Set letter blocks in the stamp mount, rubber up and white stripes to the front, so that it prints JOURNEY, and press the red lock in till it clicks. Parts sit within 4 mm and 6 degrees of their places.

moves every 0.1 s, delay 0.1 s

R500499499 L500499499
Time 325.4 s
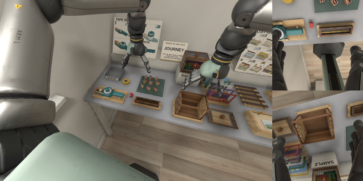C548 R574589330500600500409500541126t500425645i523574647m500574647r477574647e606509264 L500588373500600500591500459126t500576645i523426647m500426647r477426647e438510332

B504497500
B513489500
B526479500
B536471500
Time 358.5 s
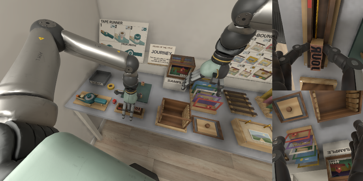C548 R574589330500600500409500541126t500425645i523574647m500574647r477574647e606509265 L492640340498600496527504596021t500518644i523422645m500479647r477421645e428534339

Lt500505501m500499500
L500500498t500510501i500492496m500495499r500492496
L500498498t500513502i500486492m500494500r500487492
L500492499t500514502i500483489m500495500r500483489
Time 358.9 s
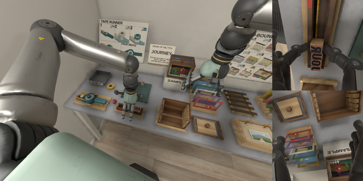C548 R574589330500600500409500541126t500425645i523574647m500574647r477574647e606509265 L492639339498600496527505596031t500524644i523415642m500476646r477415642e428534339

L500486500500499500500t500505501i500485489m500498500r500485490
L501482504500493500500t500500501i500489491r500489491
L502481509500485500500t500497500i500493494r500494495
L503487519500473500500i500496497r500496497
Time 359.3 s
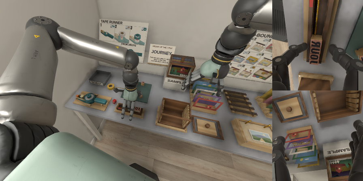C548 R574589330500600500409500541126t500425645i523574647m500574647r477574647e606509264 L493633342499600495516505599038t500529645i523400631m500474646r477401633e426532338

L504494528501461500500i500497498m500501500
L504499535501452501500t500497500m500502500r500497497e506505503
L505500539501446501500t500491498i500503503m500512497r500501501e510507504
L505500540501444500500t500498500i500501500m500502500r500499499e511508504
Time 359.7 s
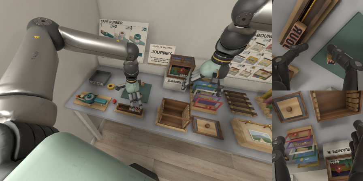C548 R574589330500600500409500541126t500425645i523574647m500574647r477574647e606509264 L495632356501600496450504587031t500526645i523397629m500477646r477398630e428534339

L505499539501443500500t500494498i500501501m500508498r500501501
L506499539501443501500t500502501i500498498m500496502r500499499
L506500540501443501500e521502504
L506500540502443501500e525501504
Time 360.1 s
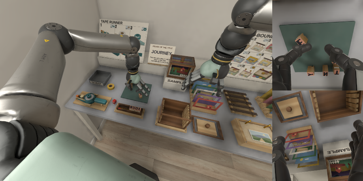C548 R574589330500600500409500541126t500425645i523574647m500574647r477574647e606509264 L497632374503600498402503520027t500524645i523399631m500479646r477399631e434537340

L506498541502443501500e526506504
L506499539501443501500t500501500m500499500e533508504
L505500538501445501500e538510503
L505501535501450501500e538512501
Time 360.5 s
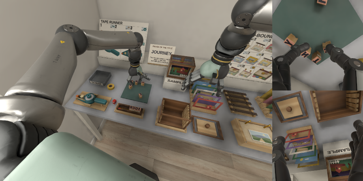C548 R574589330500600500409500541126t500425645i523574647m500574647r477574647e606510264 L500632392502600501421502439031t500525645i523399631m500477647r477399630e447540342

L505503529501457500500e539512499
L503504521501469500500e533509498
L502505512501481500500e523511499
L500504504501491500500e513508499
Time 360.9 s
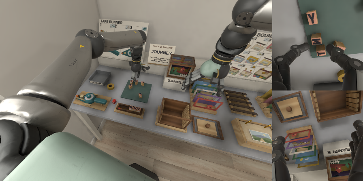C548 R574589330500600500409500541126t500425645i523574647m500574647r477574647e605509264 L501634402501600501459502409031t500525645i523399631m500476647r477399630e459544341

Le505504500
hold
L500499498
hold
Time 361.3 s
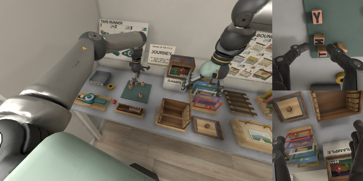C548 R574589330500600500409500541126t500425645i523574647m500574647r477574647e606510264 L501635402501600502461502408031t500525645i523399631m500476647r477399630e459544341

hold
L499501497501497500500
L498503497501494500500
L497507497500493500500
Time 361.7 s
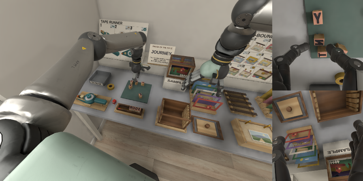C548 R574589330500600500409500541126t500425645i523574647m500574647r477574647e606510264 L501636402501600502465503407031t500525645i523399631m500476647r477399630e458545342

L498509497500494500500
L500510497
L500511497
L500509497
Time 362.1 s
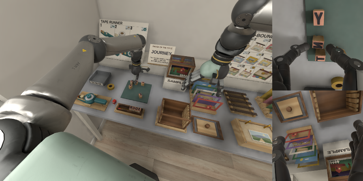C548 R574589330500600500409500541126t500425645i523574647m500574647r477574647e606510264 L501640402501600502470502405031t500525645i523399631m500476647r477399630e458548342

L499505498t500498500i500498498m500502500r500499499
L499502499t500494500m500505500
Lm500505500
L500500498t500495500m500505500
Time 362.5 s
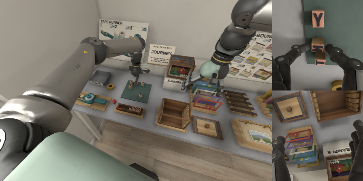C548 R574589330500600500409500541126t500425645i523574647m500574647r477574647e606510264 L501642402501600502470502405024t500522645i523400631m500480647r477399631e458549342

Lt500498499i500498498m500503499
Lt500491496i500500499m500515494r500500499
L500498498t500483493i500503502m500526488r500503503
L499492498t500479491i500505504m500530485r500506505
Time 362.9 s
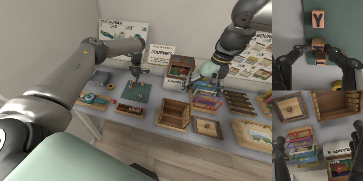C548 R574589330500600500409500541126t500425645i523574647m500574647r477574647e606510264 L501642402501600502470502405019t500519644i523403634m500483646r477402633e458549342

L499485498i500505504r500506505
L499478497500501501500i500504503r500507505
L500474495500504501500i500503502
L499477489500513500500r500504503
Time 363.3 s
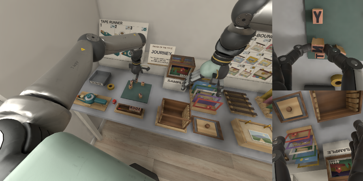C548 R574589330500600500409500541126t500425645i523574647m500574647r477574647e606510264 L501634401500600502467502406018t500518644i523409639m500483646r477409639e457544342

L496483481500524500500r500504503
L494491473500537500500i500502501e473484499
L493496467499547500500i500503502r500501501e472483497
L492499463499552500500e473484496
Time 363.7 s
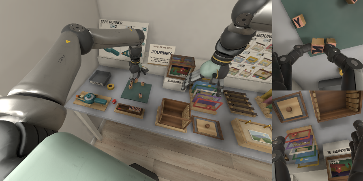C548 R574589330500600500409500541126t500425645i523574647m500574647r477574647e606509264 L498629391501600503424503435018t500518644i523412640m500483646r477412641e444536341

L492499461499553500500i500503502
L492499460499555500500i500501501
L492499461498555500500
L493499463499554500500e488488495
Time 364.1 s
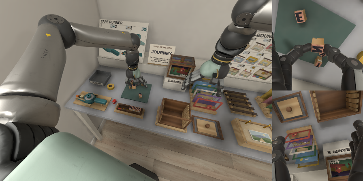C548 R574589330500600500409500541126t500425645i523574647m500574647r477574647e606509264 L495630374502600500401502511018t500518644i523413642m500483646r477412641e433530339

L493499462499554500500i500498499e489486494
L493499461499554500500e487496496
L492499462499554500500e487500497
L492499462499555500500
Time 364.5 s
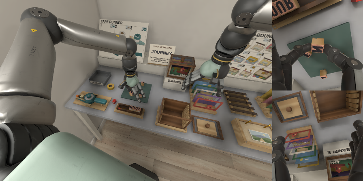C548 R574589330500600500409500541126t500425645i523574647m500574647r477574647e606509264 L491630358501600498440502580018t500518644i523412641m500483646r477412641e426527337

L493498463500554500500
L494499465500549500500
L494499470499542501500e499491497
L496499479499530501500e501495499
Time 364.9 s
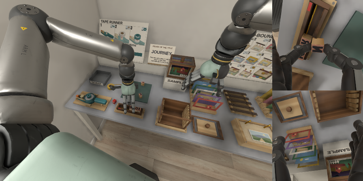C548 R574589330500600500409500541126t500425645i523574647m500574647r477574647e606509264 L488630344499600498510502600018t500518644i523412641m500483646r477412641e424524335

L498499487500518500500e499503501
L499500493500508500500
hold
L500499499499500500500
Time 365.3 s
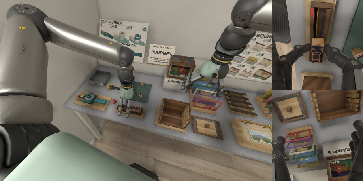C548 R574589330500600500409500541126t500425645i523574647m500574647r477574647e606510264 L488630341499600498526502597018t500518644i523412641m500483646r477412641e423525335

hold
L501499499500500500500
L500500499
L499505499
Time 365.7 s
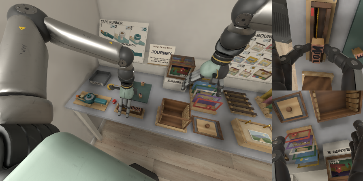C548 R574589330500600500409500541126t500425645i523574647m500574647r477574647e606510265 L488630341499600497526503596018t500518644i523412641m500483646r477412641e423525335

L498511500500500499500
L499513500
L499512499e501511503
L501509499501501500500e501513504
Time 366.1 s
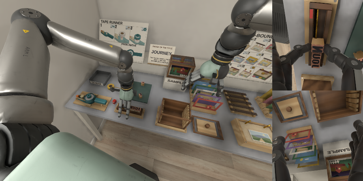C548 R574589330500600500409500541126t500425645i523574647m500574647r477574647e606509264 L487635341500600497526503596018t500518644i523412641m500483646r477412641e423528336

L501507499e501514504
L501506499
L501506498
L501505498
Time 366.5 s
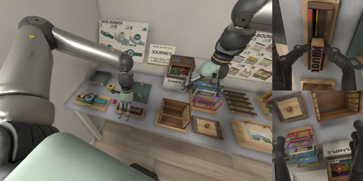C548 R574589330500600500409500541126t500425645i523574647m500574647r477574647e606510265 L488639341500600498527502596018t500518644i523412641m500483646r477412641e423532337

L501505499
hold
hold
Lt500486494m500523490
L500501499t500495498m500508497r500499500
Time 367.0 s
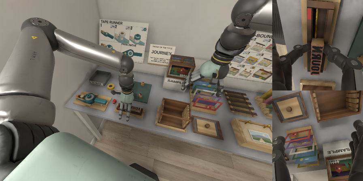C548 R574589330500600500409500541126t500425645i523574647m500574647r477574647e606510265 L488640341500600498527502596018t500518644i523412641m500483646r477412641e423533337

Lt500501500i500499500m500500501
Lm500499500
Lt500501500
Lt500501500r500501501
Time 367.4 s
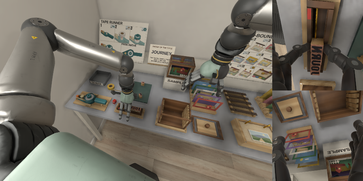C548 R574589330500600500409500541126t500425645i523574647m500574647r477574647e606510265 L488640341500600498527502596021t500520644i523413641m500480646r477412641e423533338

L500499498t500503500i500501501m500498500r500502502
L500497498t500507500i500496497m500494500r500496497
L501491499t500509500i500491493m500492500r500491494
L501486500500499500500t500506500i500493495m500495500
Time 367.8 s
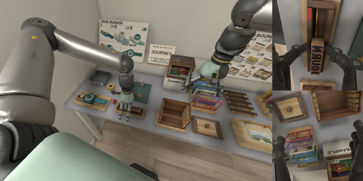C548 R574589330500600500409500541126t500425645i523574647m500574647r477574647e606510264 L488639341500600498527502596031t500525644i523411640m500476646r477410639e423532337

L505482505500496500500t500503501i500487490r500490492
L511481514500491500500r500492493
L521486528500483500500i500493494
L529494540500476501500t500499500i500496496r500496496e534500508
